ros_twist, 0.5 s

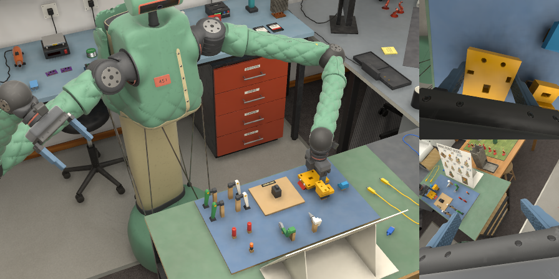R 576 -550 550, 63 38 -67, 47 -88 -6, 110. L 705 291 29, -1 0 -100, 97 -23 -1, 75. Base. Camera 1599 -787 1395, -64 42 -65, 58 81 -4

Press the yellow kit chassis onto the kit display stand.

right_twist: {linear: {x: -0.001, y: 0.000, z: 0.000}, angular: {x: 0.00, y: 0.00, z: 0.00}}
right_gripper: {position: 0.110}
left_twist: {linear: {x: -0.019, y: -0.030, z: 0.090}, angular: {x: 0.00, y: 0.00, z: -0.28}}
left_gripper: {position: 0.065}
cmd_vel: {linear: {x: 0.000, y: 0.000}, angular: {z: 0.000}}
